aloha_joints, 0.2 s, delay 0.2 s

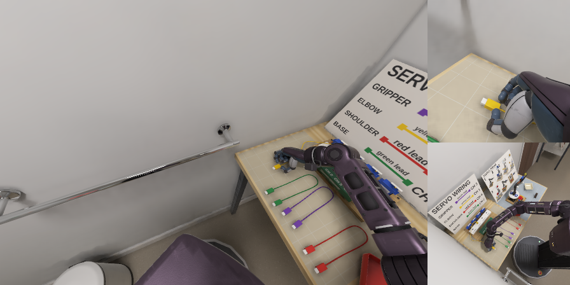R joints 58 17 -66 75 84 -62 -13, 497 76 826, -31 15 -94, 44 90 0, 9, tips 14 24 89, 15 54 91, 5 36 62, -9 34 55, -18 33 49. Torso joints 629. Base. Camera 108 50 1345, 46 42 -78, 67 -74 0
[1.005, 0.297, -1.144, 1.310, 1.467, -1.087, -0.221, 0.11, 0.014, 0.024, 0.089, 0.015, 0.054, 0.091, 0.005, 0.036, 0.062, -0.009, 0.034, 0.055, -0.018, 0.033, 0.049, 0.629, 0.000, 0.000, 0.000]

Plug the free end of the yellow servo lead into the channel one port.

[0.991, 0.291, -1.146, 1.295, 1.460, -1.074, -0.236, 0.11, 0.014, 0.026, 0.090, 0.015, 0.053, 0.092, 0.005, 0.037, 0.063, -0.008, 0.034, 0.056, -0.018, 0.033, 0.050, 0.629, 0.000, 0.000, 0.000]
